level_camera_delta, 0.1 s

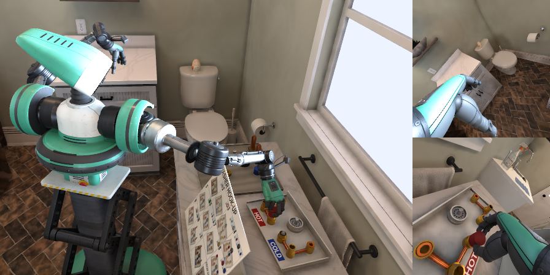R 317 996 967, -1 100 0, 38 0 -93, 27, tips 15 26 124, 24 69 125, 6 68 125, -10 42 56, -22 42 51. L -394 646 1535, 0 100 0, -22 0 -97, 96, tips 15 12 123, 21 -106 124, 4 -106 125, -13 -107 122, -28 -104 102. Base. Camera 1884, 3 56 83, 100 -4 0

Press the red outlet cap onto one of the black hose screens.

R500505500500500500486t503518495i498489497m500492498r500500500l501499501 L500500500 B500500500
